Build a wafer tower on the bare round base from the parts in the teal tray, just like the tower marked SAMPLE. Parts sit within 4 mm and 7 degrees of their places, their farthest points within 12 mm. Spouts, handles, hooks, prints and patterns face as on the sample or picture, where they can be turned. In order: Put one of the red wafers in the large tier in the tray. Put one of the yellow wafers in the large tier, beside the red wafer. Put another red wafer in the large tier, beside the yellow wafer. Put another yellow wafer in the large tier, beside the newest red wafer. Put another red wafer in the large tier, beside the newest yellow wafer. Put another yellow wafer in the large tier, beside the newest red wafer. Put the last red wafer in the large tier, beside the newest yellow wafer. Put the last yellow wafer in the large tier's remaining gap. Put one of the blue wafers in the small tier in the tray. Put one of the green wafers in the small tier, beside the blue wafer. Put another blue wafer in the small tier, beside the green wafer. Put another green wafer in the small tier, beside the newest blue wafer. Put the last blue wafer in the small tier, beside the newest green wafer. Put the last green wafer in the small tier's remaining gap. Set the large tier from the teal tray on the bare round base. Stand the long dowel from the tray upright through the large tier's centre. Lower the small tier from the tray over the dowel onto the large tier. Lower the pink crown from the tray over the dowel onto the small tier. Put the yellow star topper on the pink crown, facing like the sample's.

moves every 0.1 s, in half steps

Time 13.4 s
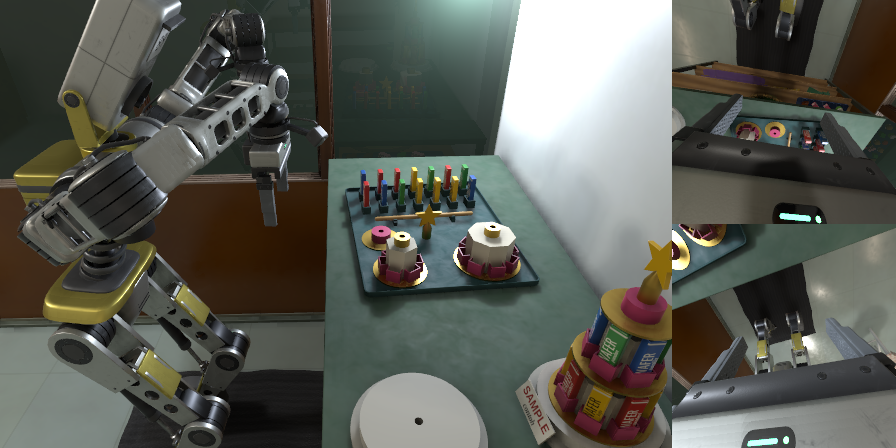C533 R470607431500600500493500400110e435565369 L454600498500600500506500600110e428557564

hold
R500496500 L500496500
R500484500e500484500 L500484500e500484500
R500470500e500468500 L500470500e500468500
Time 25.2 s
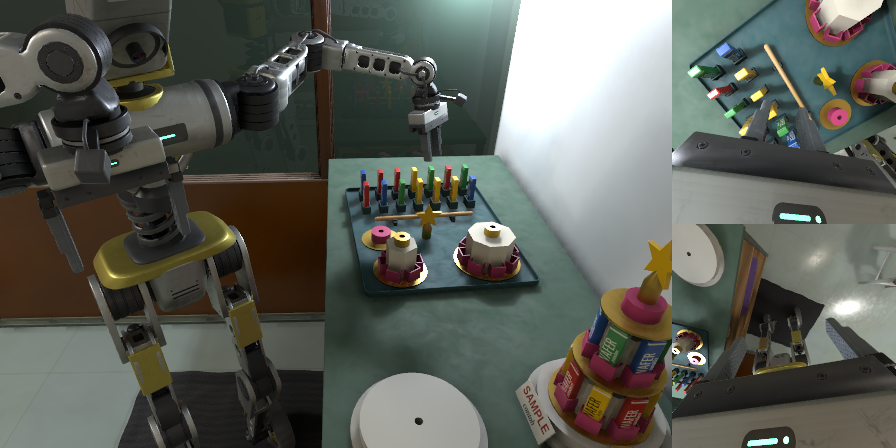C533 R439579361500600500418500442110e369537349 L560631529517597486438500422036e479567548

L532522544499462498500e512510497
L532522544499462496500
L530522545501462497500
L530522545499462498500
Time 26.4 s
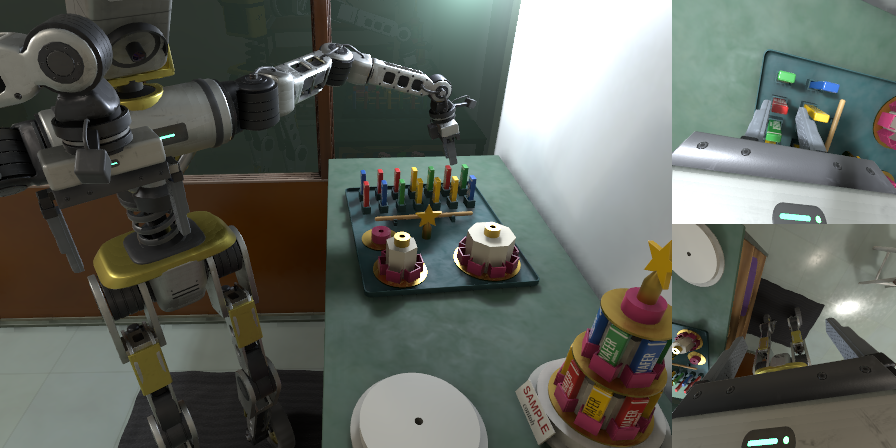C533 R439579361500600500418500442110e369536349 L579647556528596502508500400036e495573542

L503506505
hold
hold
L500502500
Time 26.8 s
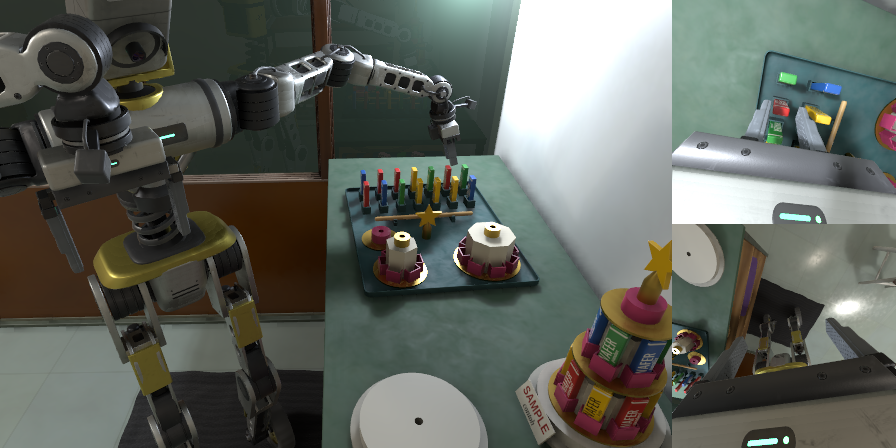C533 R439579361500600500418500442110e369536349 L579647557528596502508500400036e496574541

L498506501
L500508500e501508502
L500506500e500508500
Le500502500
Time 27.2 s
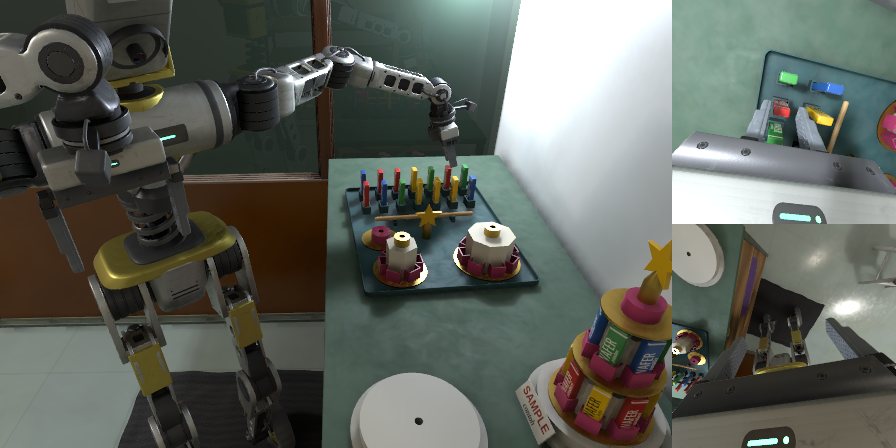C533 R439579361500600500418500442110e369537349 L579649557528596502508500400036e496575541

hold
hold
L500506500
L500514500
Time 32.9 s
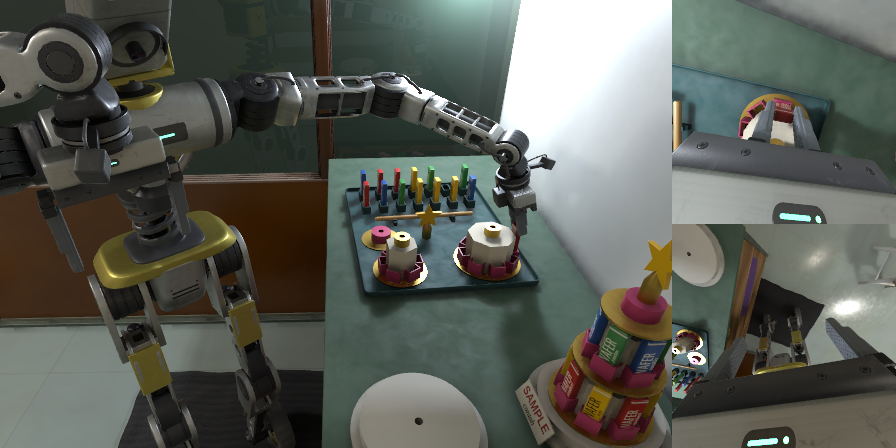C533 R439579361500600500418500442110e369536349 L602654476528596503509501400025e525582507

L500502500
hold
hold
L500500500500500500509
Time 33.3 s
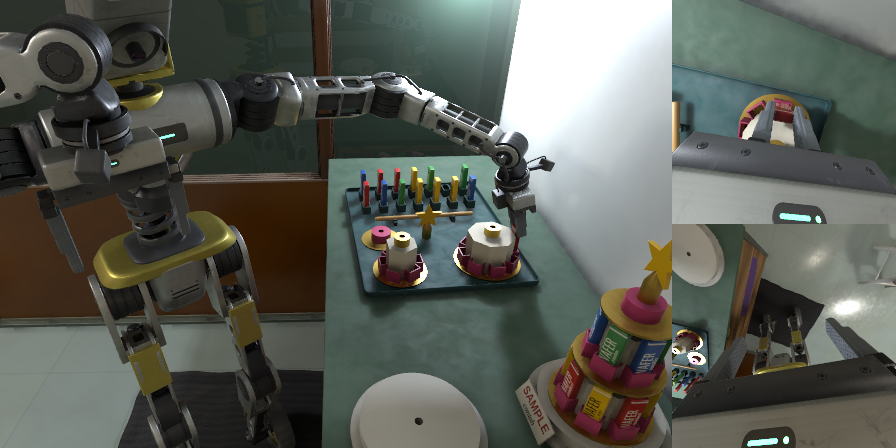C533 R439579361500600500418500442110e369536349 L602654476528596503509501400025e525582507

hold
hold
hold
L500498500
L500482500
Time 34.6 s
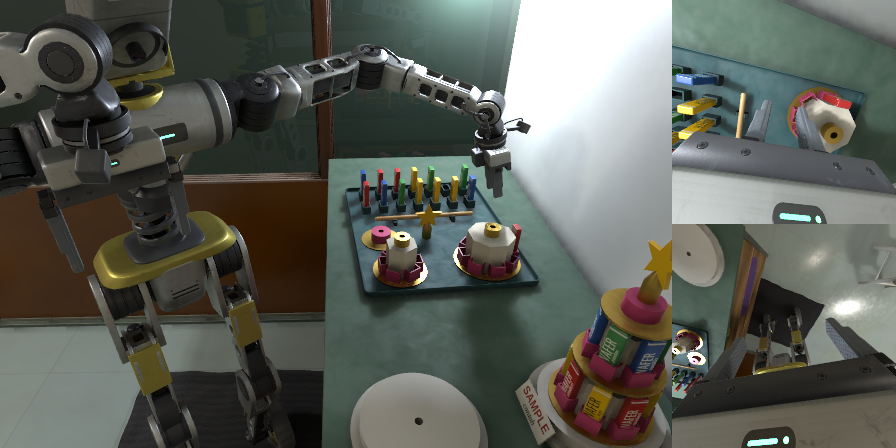C533 R439579361500600500418500442110e369536349 L592642504521598502509500400034e514570525

L464504604500500507500e462480537
L464504604498500508500e465490533
L462504602498500508500
L466508593499500506500
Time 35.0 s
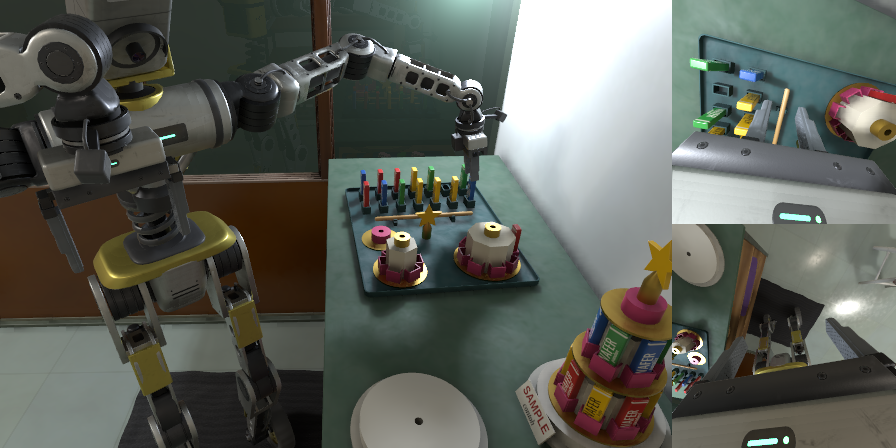C533 R439579361500600500418500442110e369537349 L584643527516599501509500400034e507566533

L471510579501500504500
L483518550
L494524523
L497522507
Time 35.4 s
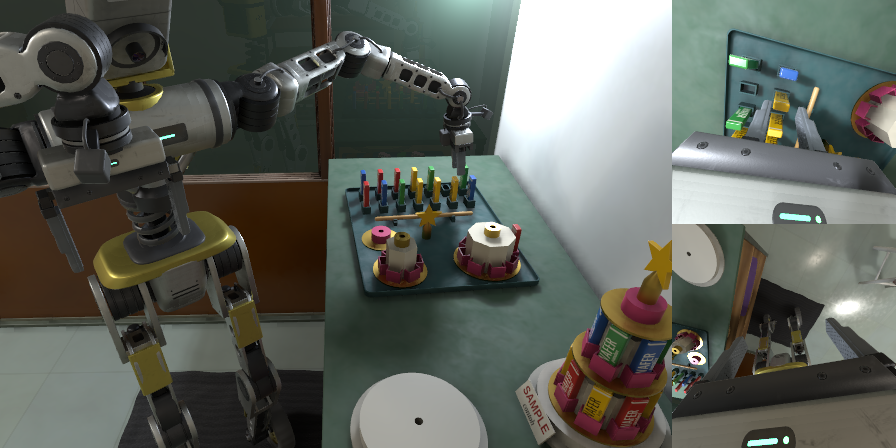C533 R439579361500600500418500442110e369537349 L580647539514599501509500400034e505566534

L498514501
hold
hold
hold
L500506500
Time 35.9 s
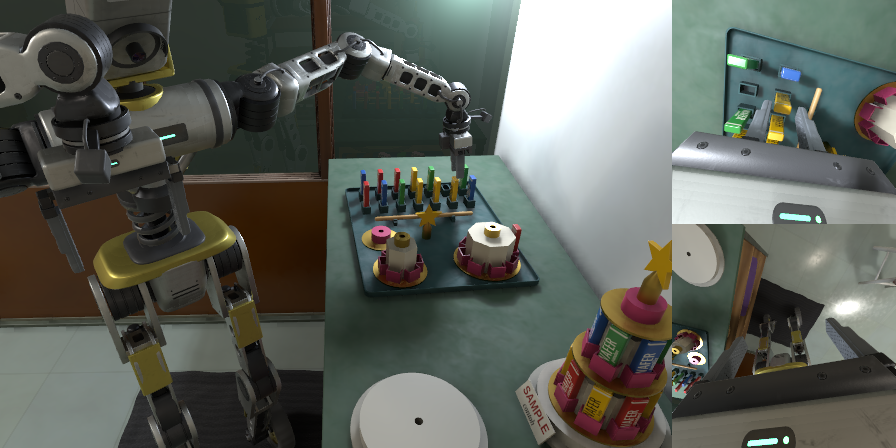C533 R439579361500600500418500442110e369537349 L580649539514599501509500400034e505567534

L500514500
L502524499
L502528499
L500524500
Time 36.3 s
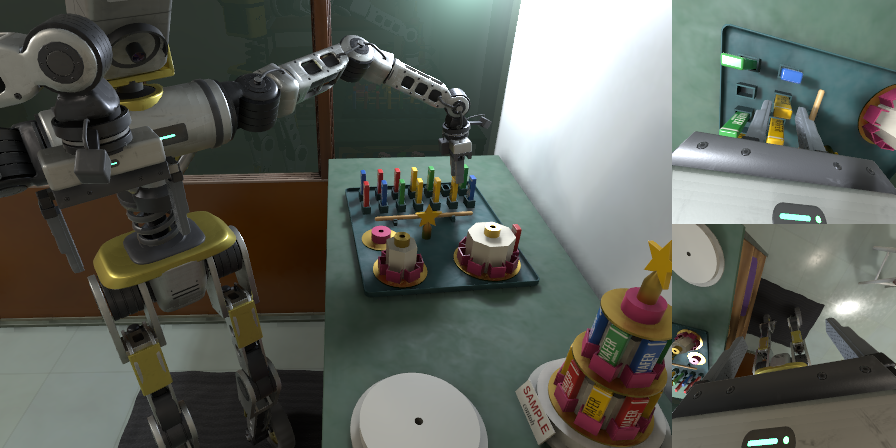C533 R439579361500600500418500442110e369537349 L580653539514599501509500400034e507568533

L501514502
L501506502
hold
hold
hold
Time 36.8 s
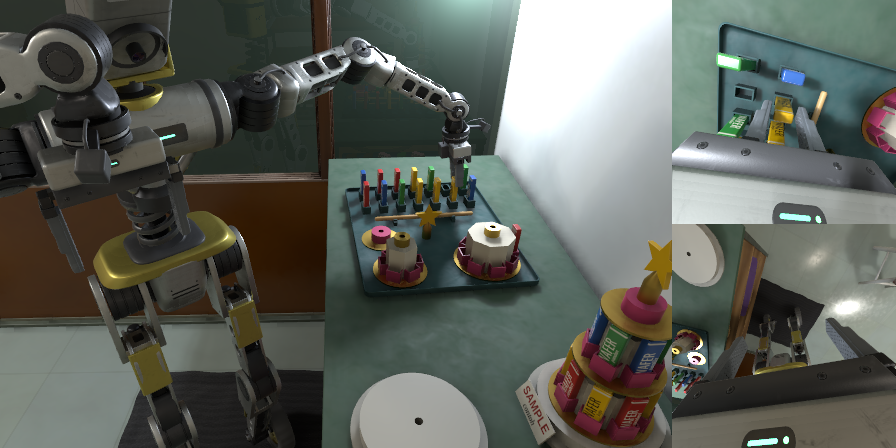C533 R439579361500600500418500442110e369537349 L580655540514599501509500400034e508569532

L500500500500500500489
hold
hold
hold
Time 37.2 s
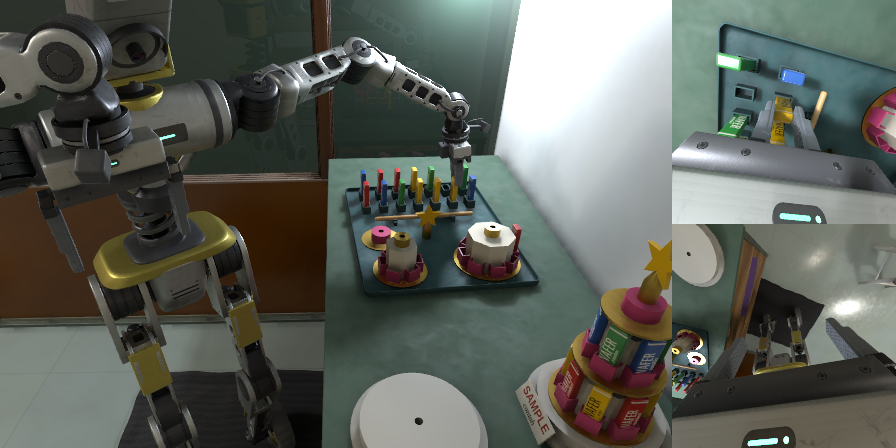C533 R439579361500600500418500442110e369537349 L580655540514599501509500400025e508569532

L500490500
L500472500
L502450492
L505428475500502500500
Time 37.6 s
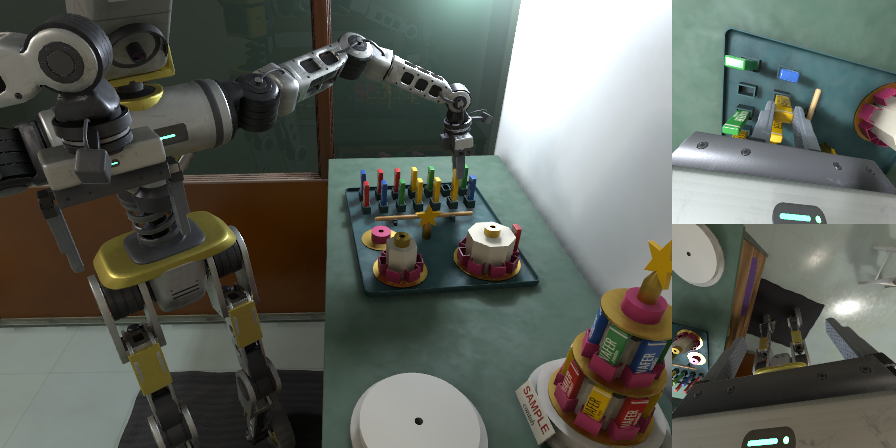C533 R439579361500600500418500442110e369537349 L580647538514599501508500400026e506567534

L513430448498510501500e493490504
L520452419498522501500
L526472398500532500500
L528478395500534500500
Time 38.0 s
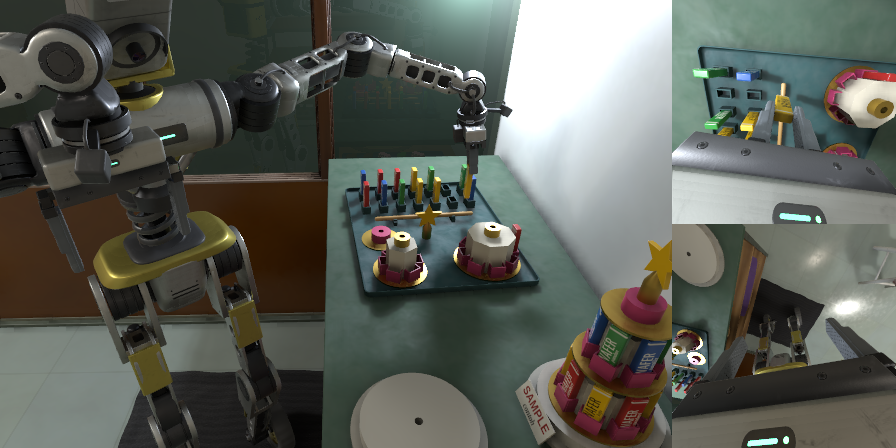C533 R439579361500600500418500442110e369537349 L585637520514599499490500401026e507566532

L528478395500534500500
L526478396500534500500
L525478394500536500500
L526476396500534500500
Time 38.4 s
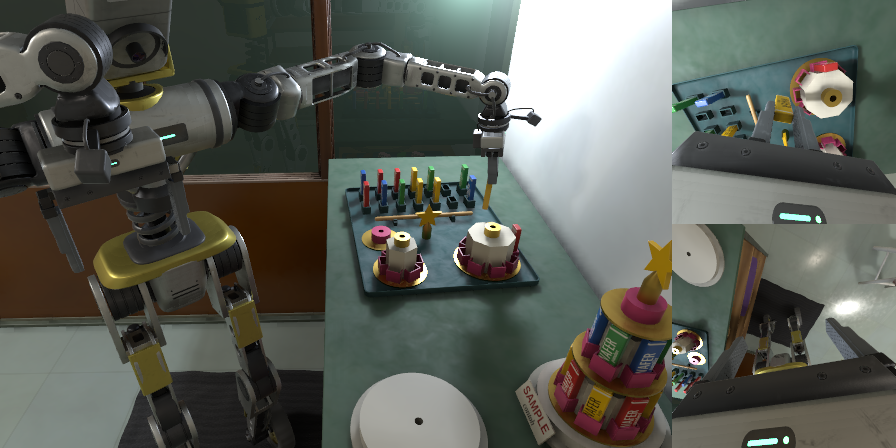C533 R439579361500600500418500442110e369537349 L591632496513599495464500407026e515570524

L526478396500534500500
L525482394500534500500
L524488400499532498500
L524492410499530498500
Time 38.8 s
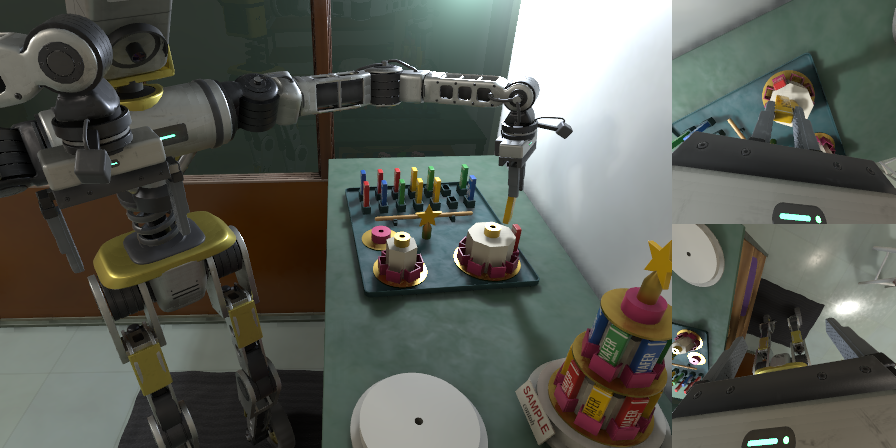C533 R439579361500600500418500442110e369537349 L596628474511599492442500419026e524577511

L517496428500522500500
L511500452500510500500e517504457
L508504473e509496477
L505508489e503498491
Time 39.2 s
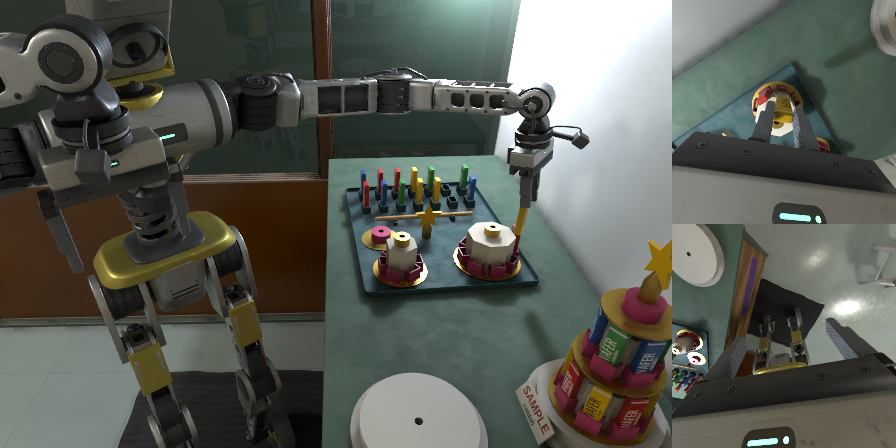C533 R439579361500600500418500442110e369536349 L599629464511599491436500423026e528579500

L501508497e502502499
hold
hold
hold
hold
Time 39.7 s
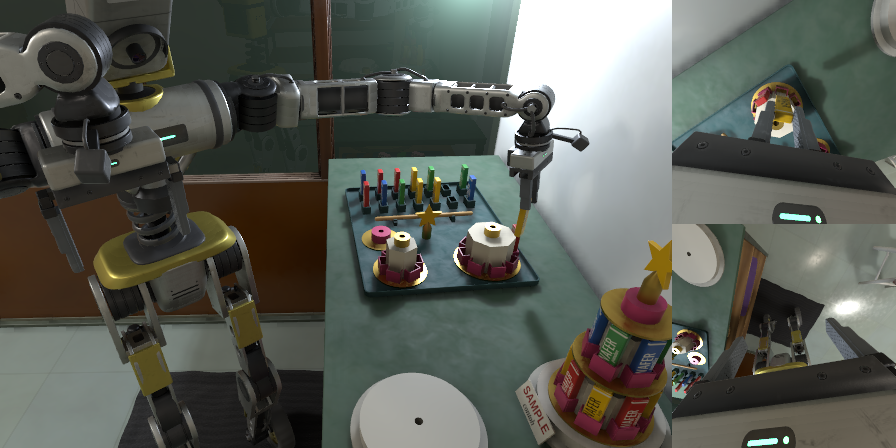C533 R439579361500600500418500442110e369537349 L599629464511599491436500423026e528579500

L500516500500502500500
L500536500
L498558501
L498570504
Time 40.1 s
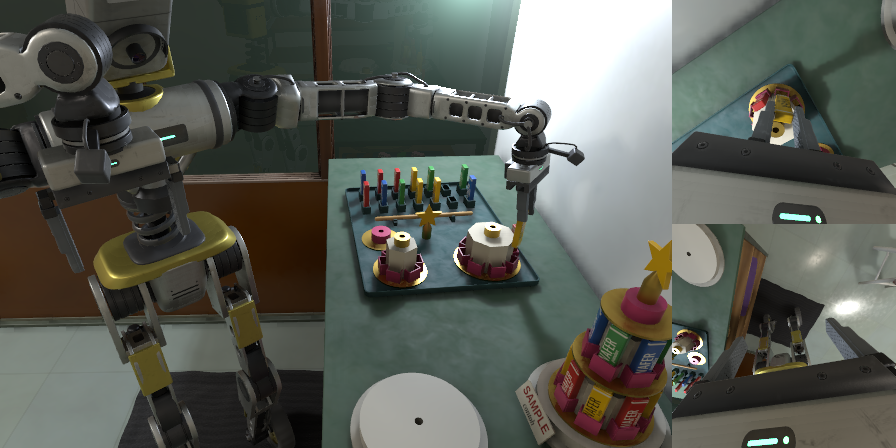C533 R439579361500600500418500442110e369537349 L599639464511599491435500424026e528581501

L499562503
L500550500
L499540498
L498536501
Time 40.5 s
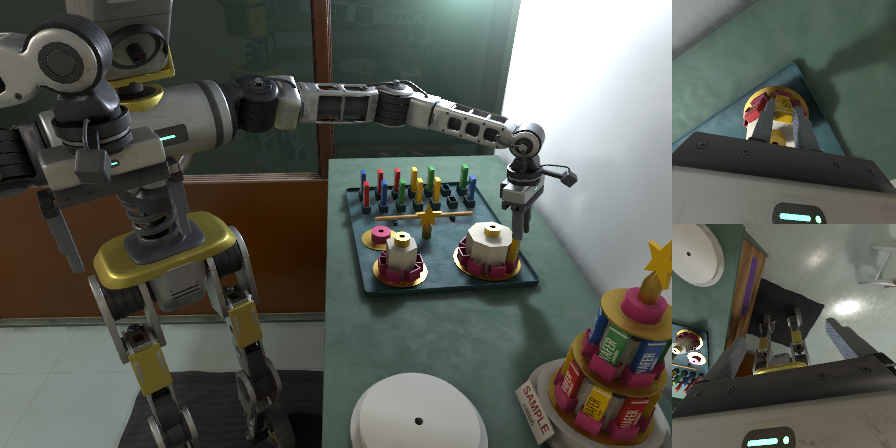C533 R439579361500600500418500442110e369537349 L598650464511599491435500424026e528585500

L500532500
L500526500
L500514500
hold
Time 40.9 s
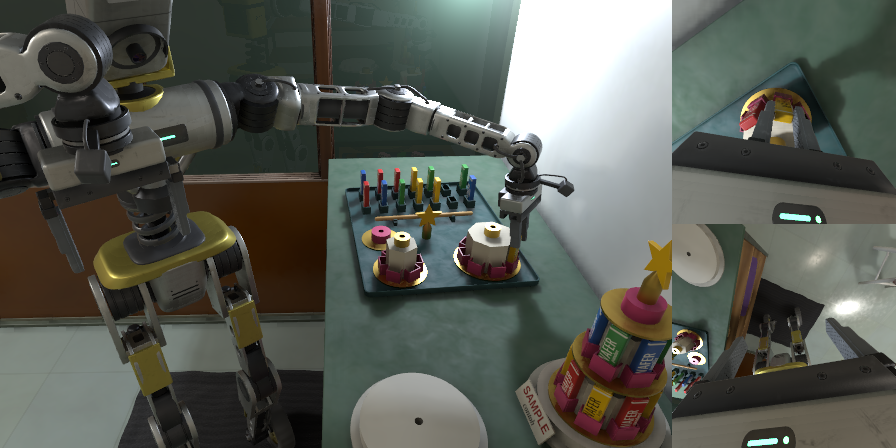C533 R439579361500600500418500442110e369537349 L598654465511599491435500424026e528586499

L500500500
hold
L500500500500500500509
hold
hold
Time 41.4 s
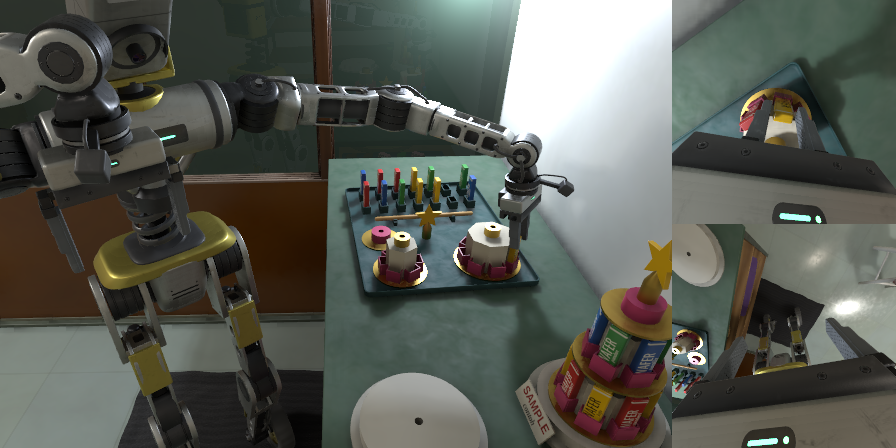C533 R439579361500600500418500442110e369537349 L598654465511599491435500424035e528586499

hold
L500496500
L500482500
L497464507
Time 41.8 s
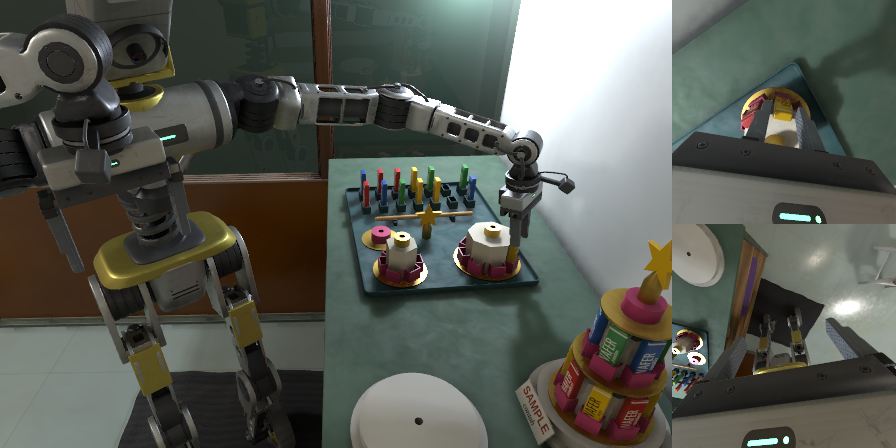C533 R439579361500600500418500442110e369537349 L598652465511599491435500424035e528586499

L481452529500492500500
L463452556501484502500
L450470579502480503500
L444492588502478503500
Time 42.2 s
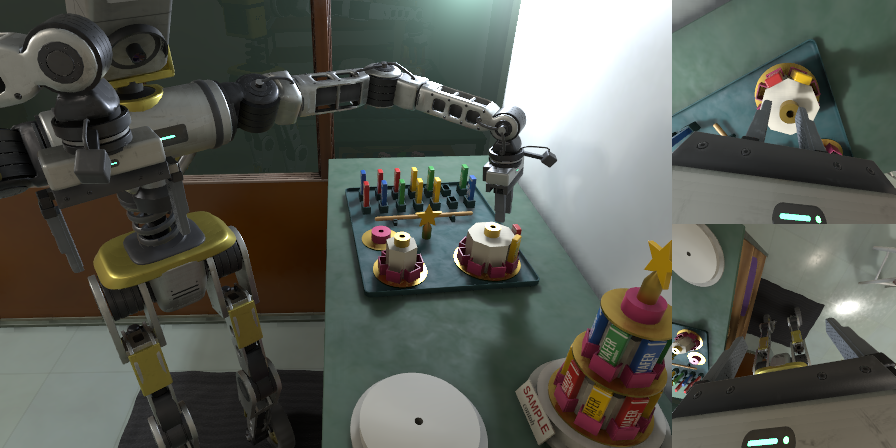C533 R439579361500600500418500442110e369537349 L590644478511599494445501416035e523578513

L441500592503476505500
L440500593502476506500
L440500593501476504500
L441500592501476504500
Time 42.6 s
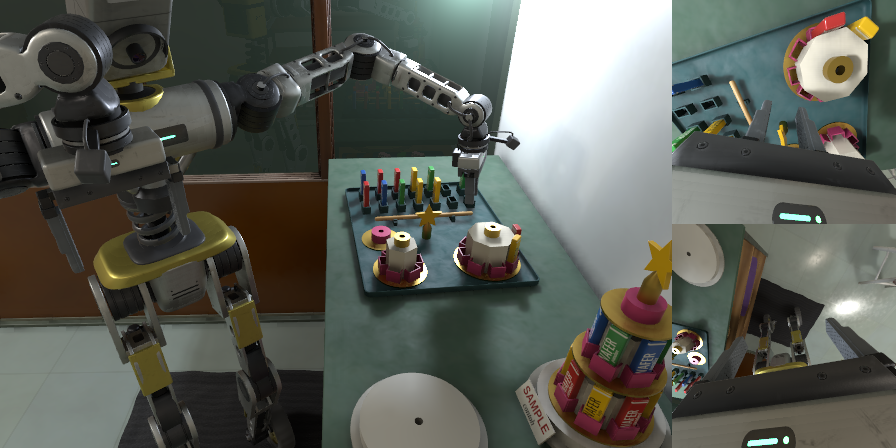C533 R439579361500600500418500442110e369537349 L576644499509600497462500408035e511566528

L441502592502476506500
L440502591502476506500
L439500592501476504500e447470536
L440502593501476504500
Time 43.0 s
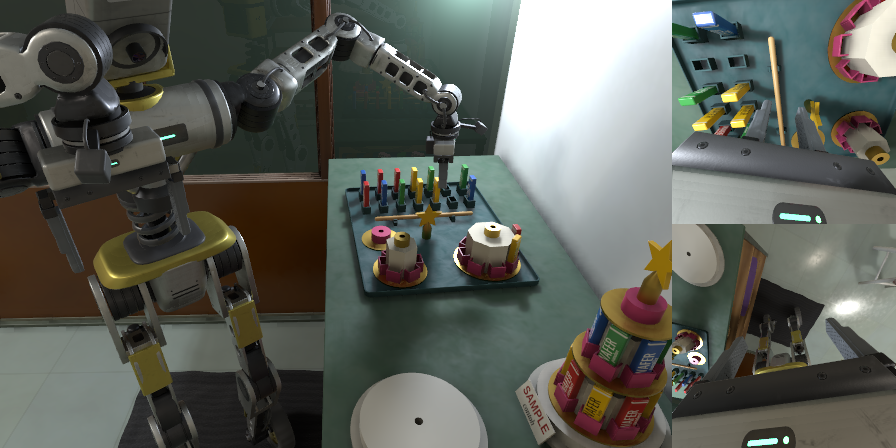C533 R439579361500600500418500442110e369537349 L563644519505600499480500402035e499557536

L441504592501476504500
L440504591502476506500
L440504591502476506500
L440506591501478504500e454494521
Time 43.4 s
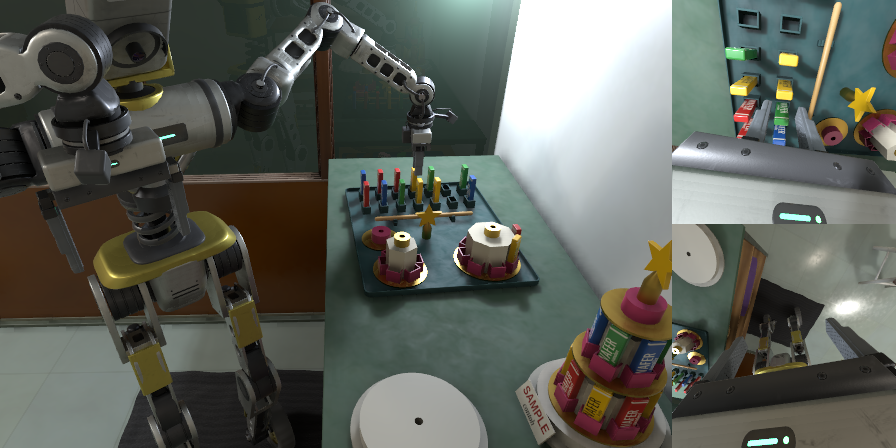C533 R439579361500600500418500442110e369537349 L549645540502600500498500400035e489552541

L447506583499480503500e458504521
L456506571499484503500
L469510547499490503500
L483514526
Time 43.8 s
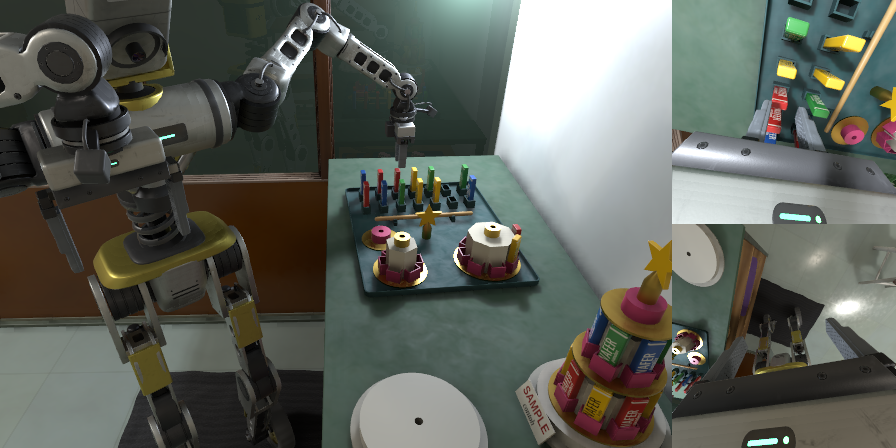C533 R439579361500600500418500442110e369537349 L541647553500600499509499400035e481552545

L495514511
L499510503
L500506500
hold
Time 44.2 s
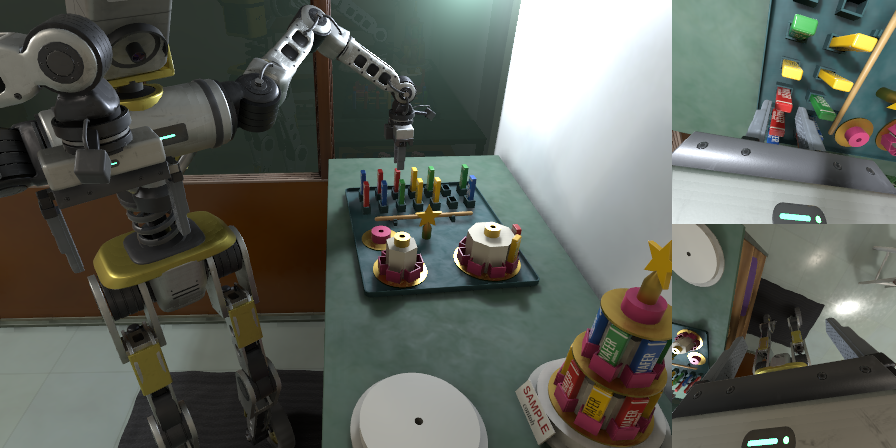C533 R439579361500600500418500442110e369537349 L540649554500600499508499400035e481553545

hold
hold
L500506500
L500514500
L500522500
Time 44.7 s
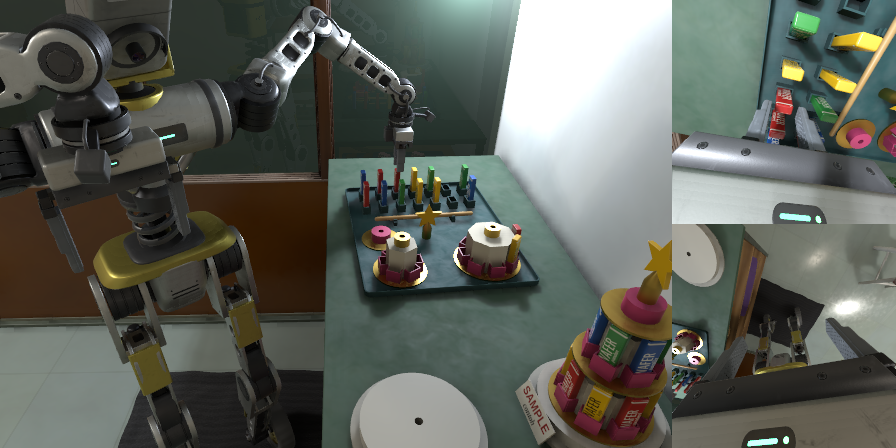C533 R439579361500600500418500442110e369537349 L540651554500600499508499400035e482554545

L500526500
L500522500
L500514500
L500508500
